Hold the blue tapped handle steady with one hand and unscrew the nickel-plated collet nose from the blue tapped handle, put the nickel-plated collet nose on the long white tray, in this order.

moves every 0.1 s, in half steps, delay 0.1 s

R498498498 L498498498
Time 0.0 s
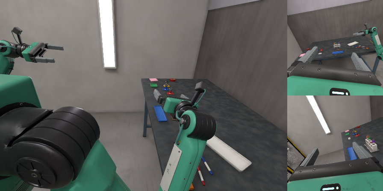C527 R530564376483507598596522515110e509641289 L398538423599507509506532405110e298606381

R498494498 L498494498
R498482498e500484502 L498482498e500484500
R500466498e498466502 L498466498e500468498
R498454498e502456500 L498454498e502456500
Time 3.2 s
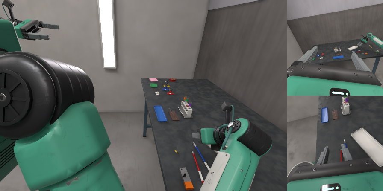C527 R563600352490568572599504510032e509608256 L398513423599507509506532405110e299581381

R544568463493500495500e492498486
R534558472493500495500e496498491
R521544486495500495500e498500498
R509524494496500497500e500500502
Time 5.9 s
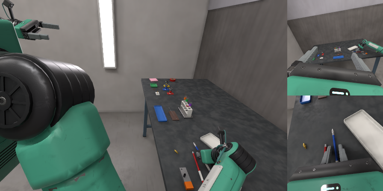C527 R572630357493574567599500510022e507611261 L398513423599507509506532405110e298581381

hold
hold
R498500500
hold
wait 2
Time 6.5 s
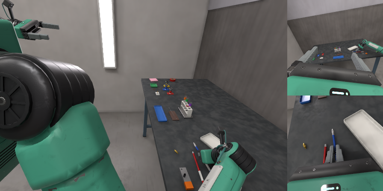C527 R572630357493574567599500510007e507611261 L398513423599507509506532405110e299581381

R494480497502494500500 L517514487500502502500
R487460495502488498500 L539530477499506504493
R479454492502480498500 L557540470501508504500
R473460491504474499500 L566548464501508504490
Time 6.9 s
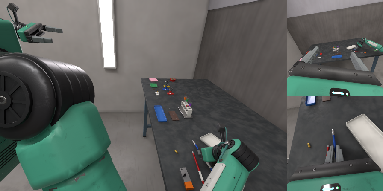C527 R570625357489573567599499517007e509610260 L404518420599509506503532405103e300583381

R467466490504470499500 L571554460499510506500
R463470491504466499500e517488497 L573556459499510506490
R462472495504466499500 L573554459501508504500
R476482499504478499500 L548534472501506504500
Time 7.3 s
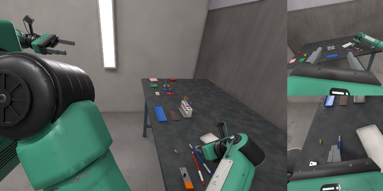C527 R563618355474571565592497539000e512607258 L420530412599513499495532405083e308588380

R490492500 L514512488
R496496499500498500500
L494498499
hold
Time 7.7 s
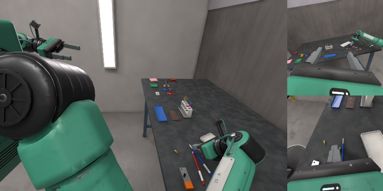C527 R561617355470571564589496546000e514606258 L424533409599515497492532406083e311590380

hold
R508500491498506500517
R517504483498514502500
R523510478496518501500
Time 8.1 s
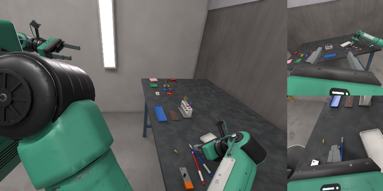C527 R563617354472571564590497543008e514606258 L425533409599515497492532405083e311590380

R525516476496520501500
R526528479496520501500
R522538482496518501500
R514540488498512500500
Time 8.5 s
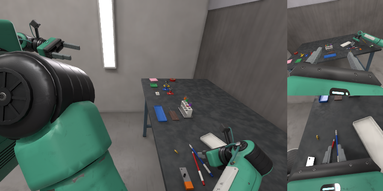C527 R569623350480573565596500529017e511606255 L424533409599515497492532406083e311590380

R505536495500506500500
R500528498e488510508
R498518500
R498510500
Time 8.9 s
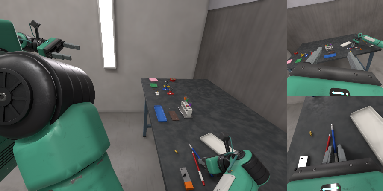C527 R570630349483573566597500525017e508608256 L424533409599515497492532405083e311590380

R498506500498500500483
hold
R498506500
hold
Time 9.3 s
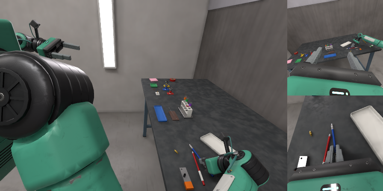C527 R570630349483574566597500525007e508608256 L424533409599515497492532405083e311590380

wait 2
R494484499500496500500 L517514487500502502500
R488464500500490500500 L537532476499506504492
R482454501502480500500 L553546467499508504500
R473456501504472501500 L563554459499508504484
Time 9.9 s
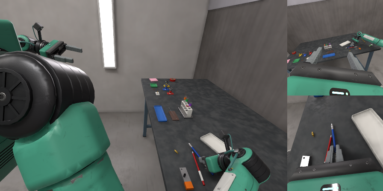C527 R569627349481574565596500528007e509607255 L428536407599516495490531406081e313591380

R467462504504470501500e525488507 L567558456499508504500
R464466505504468501500e524490511 L571562459499510504490
R463470511504466501500e526488513 L573562461499508504500
R461472515506466501500 L573558461499508504490
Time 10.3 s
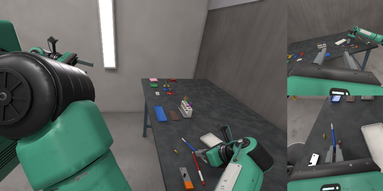C527 R563619350466572561587499549007e515604256 L444550398597519488482530406055e322597377

R454466520506466503500 L573558459500508502500
R447460522507466503500e537478509 L573558461502506500490
R442454526507468505500e548462495 L574556463502506500500
R438452525507468507500e547462501 L576556464502506500489
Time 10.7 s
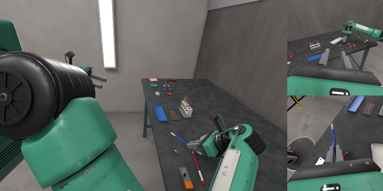C527 R553612355450569553571498570007e521601258 L461563390596521482477530408035e334602374

R439450519507468507500e541468512 L578554464502508498500
R440450515507468507500e543460508 L578556464500508498500
R445456512505470507500e541464512 L576554466500510498500
R452462507505472505500 L575552467503512496500
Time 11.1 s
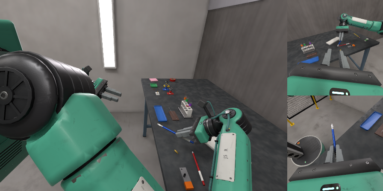C527 R540601360435564542552497585007e531592259 L479576382595520477471531409024e347605369

R460468505503478505500 L575550467503512496500
R471476503503484505500e522480510 L571544469503512496497
R484486499502490502500e518480503 L558532474502508498500
L541520479502506500500
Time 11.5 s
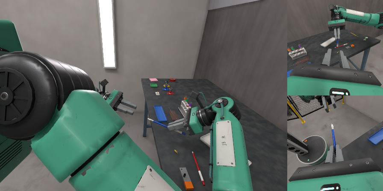C527 R531595362427560531537497593007e537588262 L496587375593518468463534413022e360606365

L518508489
R498498500 L503500496
hold
hold
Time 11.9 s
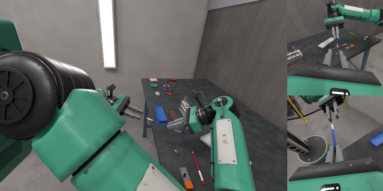C527 R531595362426560530535497593007e538587262 L502590372592518465461534415021e366605364

L498498500
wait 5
L496496497
hold
hold
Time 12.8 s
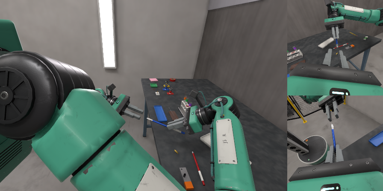C527 R531595362426560530536497593007e538587262 L502589372592518465461534415021e366605364

L496498497
hold
L498498498507502497500
L500498498535508486500
L501498496566512476500e504498503
L501498496581516471500
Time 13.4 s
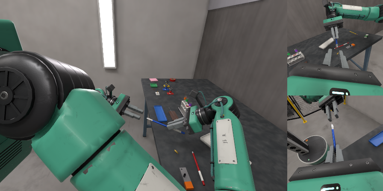C527 R531595362426560530536497593007e538587262 L502589372592518465461546420021e365605365

L501498496583516469500
L500498498583516469500
L500498498583518471500
L500498498583516471500
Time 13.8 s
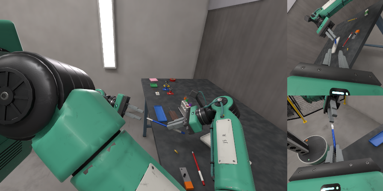C527 R531595362426560530536497593007e538587262 L503590372592518466471590469021e365604366

L500498498581516469500e504498503
L500498498583518469500
L501498496577516472500
L498500498548508483500
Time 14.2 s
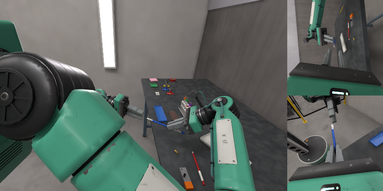C527 R531595362426560530536497593007e538587262 L504590372592518465494594533021e365603368

L498500500517502495500
hold
hold
L510498488500500500497
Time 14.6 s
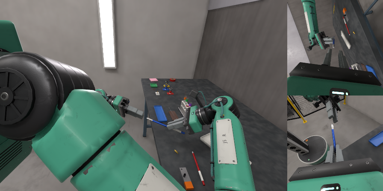C527 R531595362426560530536497593007e538587262 L504590372592519466502585552021e365602369

L523498478500500500494
L525500476
L522502480
L517502487
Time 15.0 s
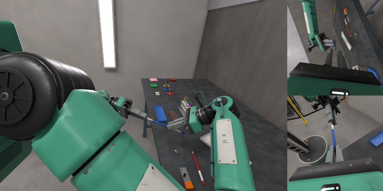C527 R531595362426560530536497593007e538587262 L508590368592519465502585552015e368602368

L514500492
L507498495
hold
hold
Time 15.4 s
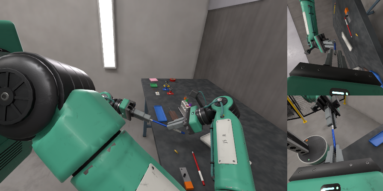C527 R531595362426560530536497593007e538587262 L512591367592519465502585552015e371601367

L496498499500500500484
hold
hold
hold
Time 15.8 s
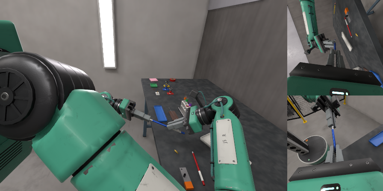C527 R531595362426560530536497593007e538587262 L511591367592519465502585552007e371601367

L498498498493498503500
L498498498457492514500e507506487
L496498497419484527500
L496498497404480535500
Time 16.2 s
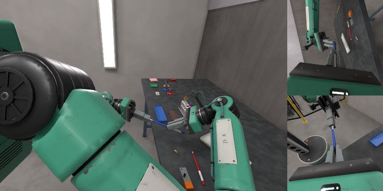C527 R531595362426560530536497593007e538587262 L511591367592518465493595531006e371602366

L498498498400480536500e512508482
L498498498400480536500e507500495
L498498498400480536500e500492510
L496498499399480538500
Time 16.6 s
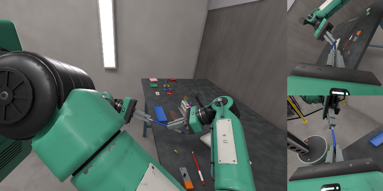C527 R531595362426560530535497593007e538587262 L512591366592518465467583455006e372603364

L496498499399480538500
L498498498400480536500
L498498498402480536500e500494508
L498498498402480536500
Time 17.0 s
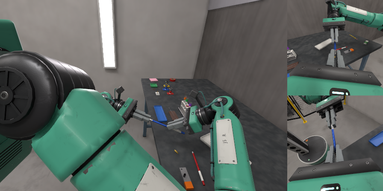C527 R531595362426560530535497593007e537587262 L511591367592518465462516409006e372603363

L496498499402480536500
L496498497400480536500
L498498498399480538500e504498503
L498498498399480538500e499490514
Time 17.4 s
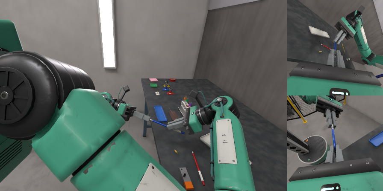C527 R531595362426560530535497593007e538587262 L511591367592518466483439422006e372604363

L498498500400480536500
L496498497402480536500
L496498497402480536500
L498498498400480536500e500492510
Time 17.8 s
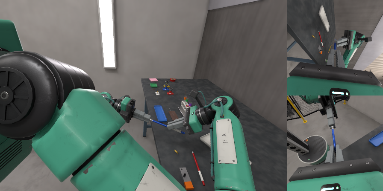C527 R531595362426560530535497593007e538587262 L511590367592518466514402487006e372603363

L498498498399480538500
L496498499399480538500
L496498497400480536500
L498498498402480536500e500494508
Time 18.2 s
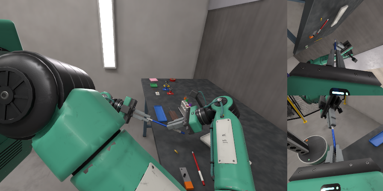C527 R531595362426560530535497593007e538587262 L511591367592518466537429561006e372603364

L498498498402480536500e499490516
L496498499400482536500
L496498497400482536500
L498498498400480536500e504498501
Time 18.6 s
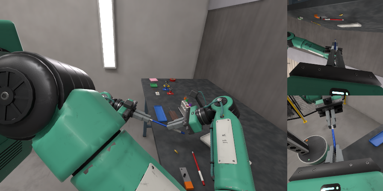C527 R531595362426560530536497593007e538587262 L511591367592518465535503594006e372603364

L498498498408482533500e498490512
L496498499443490522500
L496498499480496508500
L498498498
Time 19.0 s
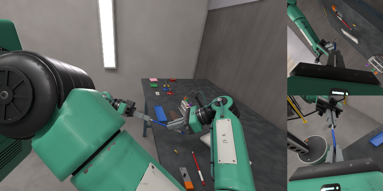C527 R531595362426560530536497593007e538587262 L511591367592518465519557580006e372602365

hold
L498498498502500500510
L498498498500500500507
L496496499507502497500
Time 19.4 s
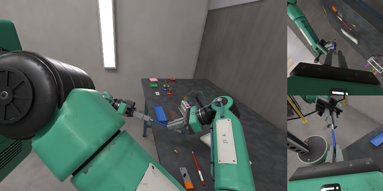C527 R531595362426560530536497593007e538587262 L511591367592519466518557580016e372602365

L496496499544510484500
L498498498581516471500
L498498498596518465500
L498498498598520464500
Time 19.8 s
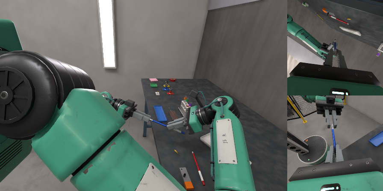C527 R531595362426560530536497593007e538587262 L511591367592518465532517593013e371602366

L498498500600520464500
L496498499600520464500
L496498497598520464500
L498498498598520464500
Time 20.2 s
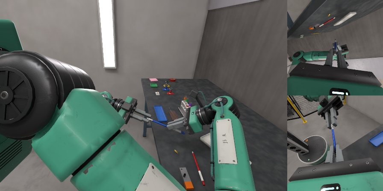C527 R531595362426560530536497593007e538587262 L511591367592519465539440570013e370600369

L498496500600520464500
L498496500600520464500
L498498498599520462500
L498498498599520462500
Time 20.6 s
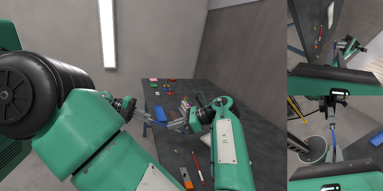C527 R531595362426560530536497593007e538587262 L511590367592519465520402501013e370598371

L496498497598520464500
L496498497600520464500
L498498500600518464500
L498496500598520464500
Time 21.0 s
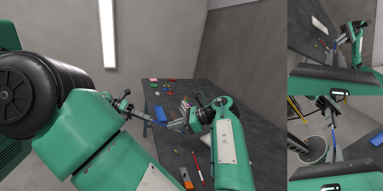C527 R531595362426560530536497593007e538587262 L511591367592518465489428432013e369598372

L498496498598520464500
L498498498598520464500
L496498497600520464500
L496498497600520464500
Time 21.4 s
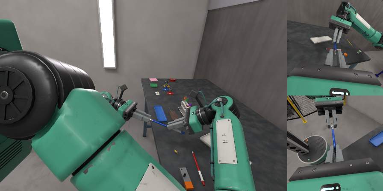C527 R531595362426560530536497593007e538587262 L511590367592518465465500406013e369597373

L498498498600520464500
L498498498598520464500
L498498498598520464500
L496498499600520464500
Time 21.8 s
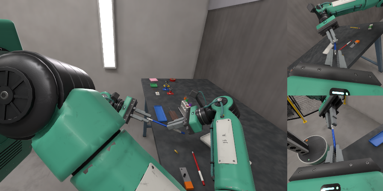C527 R531595362426560530536497593007e538587262 L511591366592518466464572441013e369596373

L496498499600520464500
L498498498600520464500
L498498498600520464500e507504495
L498496498594520467500
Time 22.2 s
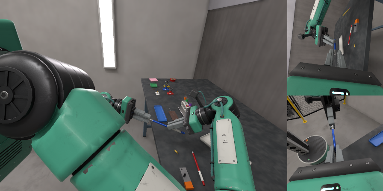C527 R531595362426560530536497593007e538587262 L511591367592518466486598515013e368596374

L498496498557512478500
L498498500520504492500
hold
L496498497500500500486
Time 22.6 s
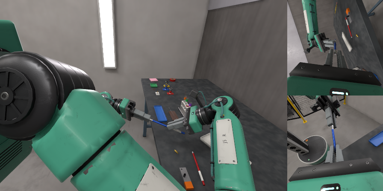C527 R531595362426560530536497593007e538587262 L511591367592518465501587549013e369597373

hold
hold
hold
L498498498493498503500
L498498498456492516500
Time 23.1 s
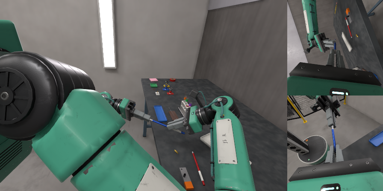C527 R531595362426560530535497593007e538587262 L511591367592518465501587548006e369597373

L498498498419484529500
L498498498404480535500
L496498497400480536500
L496498497400480536500
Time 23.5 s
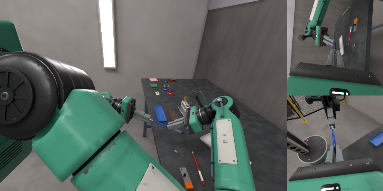C527 R531595362426560530535497593007e538587262 L511591367592518466480598499006e369596373

L498496498400480536500
L498496498400480536500e505504493
L498498500400480536500
L498498498400480536500
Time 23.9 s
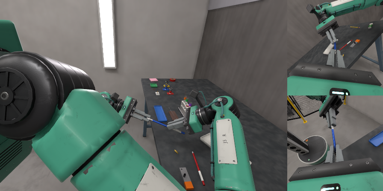C527 R531594362426560530535497593007e538587262 L511590367592518466462559429006e369597373

L498498498400480536500
L498498498402480536500
L498498498402480536500
L496496497400480536500
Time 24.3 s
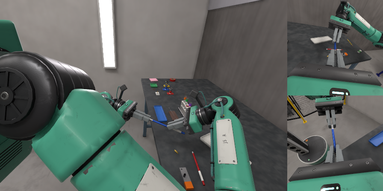C527 R531595362426560530536497593007e538587262 L511591367592518465469482407006e369597373

L496498497400480536500
L498498500400480536500e505504493
L498498500400480536500
L498498498400480536500
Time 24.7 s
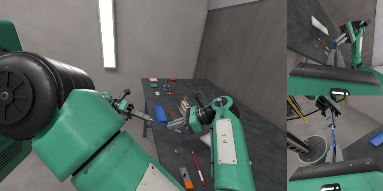C527 R531595362426560530536497593007e538587262 L511591367592518465496416446006e369598372

L498498498402480536500
L498498498402480536500e505504493
L498498498400480536500
L496498497400480536500
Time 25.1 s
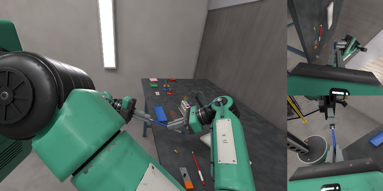C527 R531595362426560530536497593007e538587262 L511591367592518466526406520006e369599371

L496498497399480538500
L498498500400480536500
L498498498400482536500e509506487
L498498498400482536500
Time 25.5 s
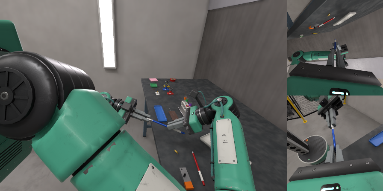C527 R531595362426560530535497593007e538587262 L511590367592518466539458582006e370600369

L498498498402480536500
L496498497402480536500
L496498497406482535500e509508485
L498498498441490521500
